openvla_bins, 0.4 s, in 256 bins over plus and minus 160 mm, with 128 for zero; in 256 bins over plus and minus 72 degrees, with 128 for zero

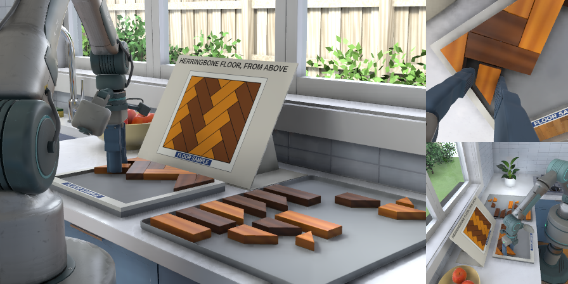R -225 57 1470, 1 98 19, -6 19 -98, 44. Base. Camera 379, -1 -98 -20

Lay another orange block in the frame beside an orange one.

128 124 127 133 128 128 123 128 128 128
